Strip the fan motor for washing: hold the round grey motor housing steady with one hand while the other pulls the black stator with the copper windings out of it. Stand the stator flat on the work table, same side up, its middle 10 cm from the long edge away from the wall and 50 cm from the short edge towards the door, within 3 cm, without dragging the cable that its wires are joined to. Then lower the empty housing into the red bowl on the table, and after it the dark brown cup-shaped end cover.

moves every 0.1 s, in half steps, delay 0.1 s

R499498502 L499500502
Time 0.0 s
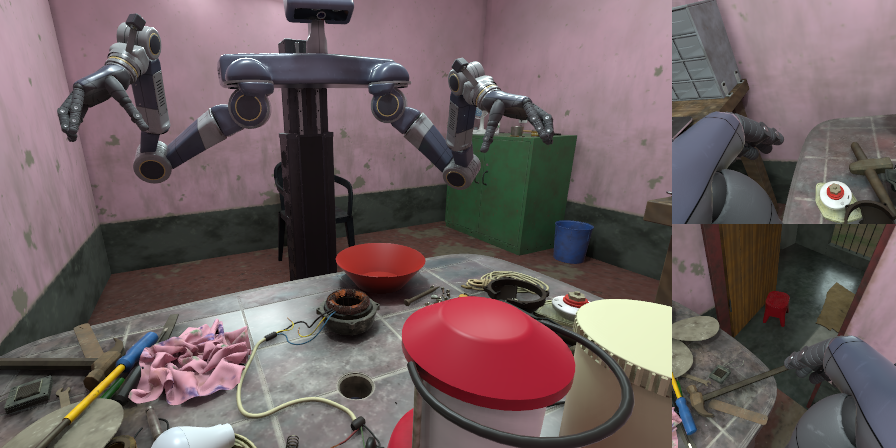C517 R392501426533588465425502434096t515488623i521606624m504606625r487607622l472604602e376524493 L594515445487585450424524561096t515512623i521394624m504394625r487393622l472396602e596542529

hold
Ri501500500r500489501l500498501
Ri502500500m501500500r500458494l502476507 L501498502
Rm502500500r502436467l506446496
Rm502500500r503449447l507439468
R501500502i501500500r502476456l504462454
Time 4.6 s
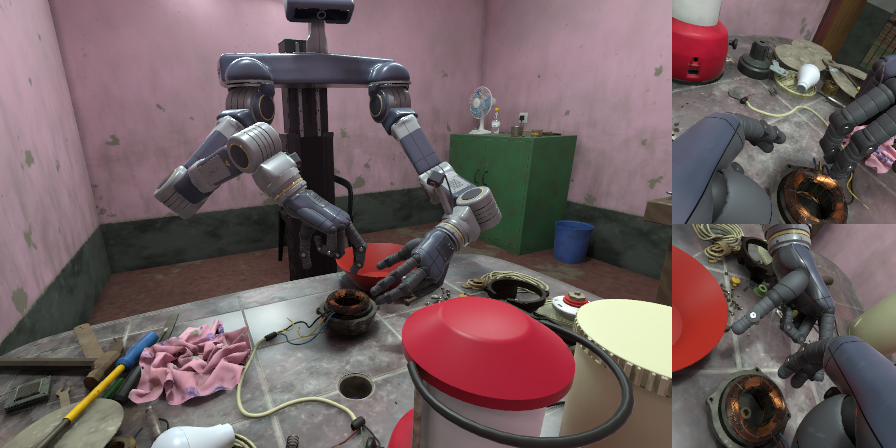C517 R499562397502600502598499479074t515502624i523591626m506591625r490540566l479539559e415537445 L518570395417554513515500599096t515512623i524395624m506394625r490460567l479461559e569544492

R522510496498492501500 L489504495499502502500
hold
hold
hold
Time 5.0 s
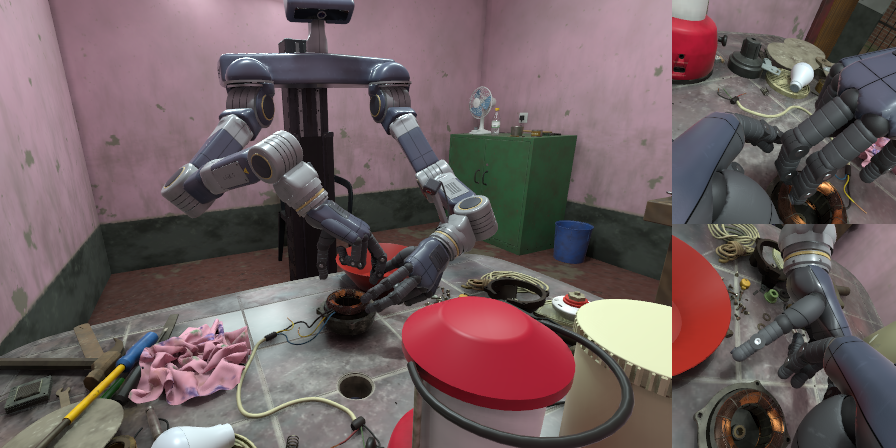C517 R505566396499600500599501487074t515502624i523591626m506591625r490540566l479539559e420535442 L515571393416553515517500598096t515512623i524395624m506394625r490460567l479461559e566543489

hold
hold
R501496504 L501498504
hold
L501498504
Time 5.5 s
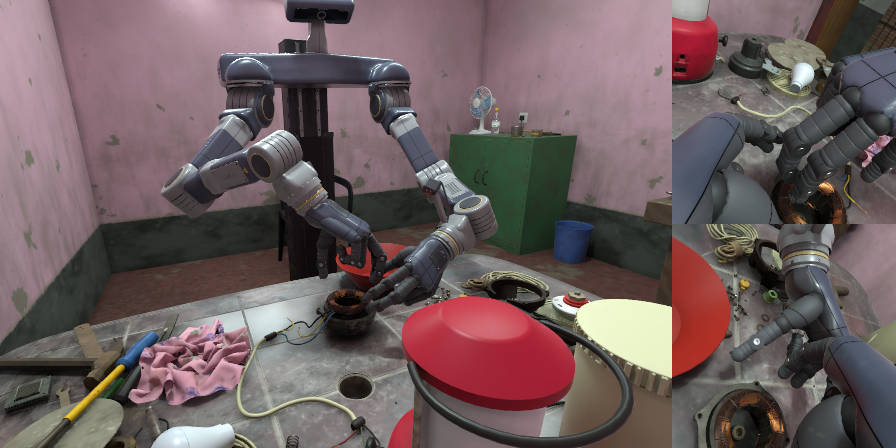C517 R505565396500600500599500486074t515502624i523591626m506591625r490540566l479539559e420535442 L515571394416553515517500599096t515512623i524395624m506394625r490460567l479461559e566543490

hold
hold
R499510502 L495510503
R500524500 L491524504
R498540499 L484540506
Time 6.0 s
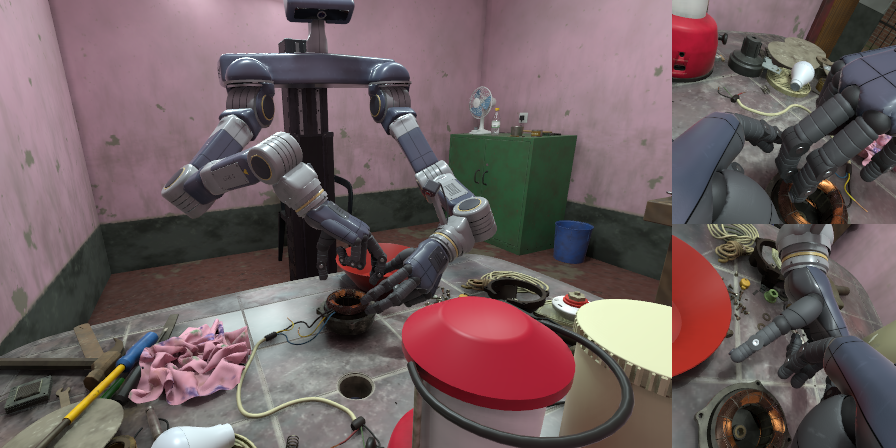C517 R504567396500600500599500486074t515502624i523591626m506591625r490540566l479539559e420536442 L514573394416553515517500599096t515512623i524395624m506394625r490460567l479461559e566543490

R498548501 L478546504499500498500
R499540502 L477542506
R501528502498500499500 L479530507
R501520502 L484520506
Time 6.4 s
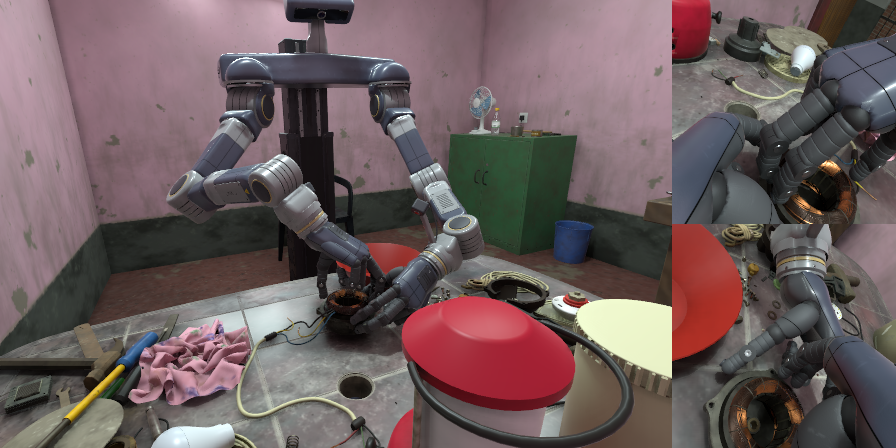C517 R504576395500600500599500486074t515502624i523591626m506591625r490540566l479539559e421540445 L510582395417554515517500598096t515512623i524395624m506394625r490460567l479461559e562545489

R499516502t500501500 L486512504500500500500
Re499498498
L497502503i499502501
R499504502t500503501m501500500 Li499503501
